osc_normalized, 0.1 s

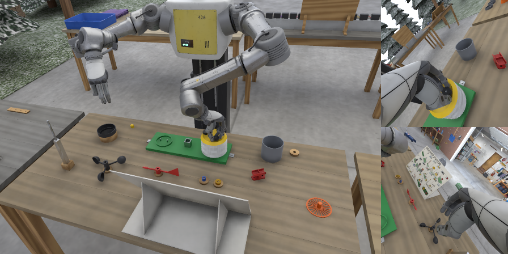R 626 -218 320, -1 0 -100, 86 50 -1, 33, tips 15 26 134, 25 75 135, 7 75 135, -11 44 71. L 526 202 121, 0 -1 -100, 85 -53 0, 17, tips 16 -33 134, 26 -67 135, 6 -66 134, -11 -46 60. Base. Camera 1404 446 847, -75 -30 -59, -33 94 -7

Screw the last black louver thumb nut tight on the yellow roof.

[0.000, 0.000, 0.000, 0.000, 0.000, 0.000, 0.37, 0.000, 0.000, 0.000, 0.000, 0.000, 0.000, 0.000, 0.000, 0.000, 0.000, 0.000, 0.000, 0.000, 0.000, 0.000, 0.006, 0.001, -0.329, 0.93, 0.000, 0.044, 0.014, 0.006, -0.013, 0.001, 0.000, 0.000, 0.000, 0.000, 0.000, 0.000, 0.000, 0.000, 0.000]
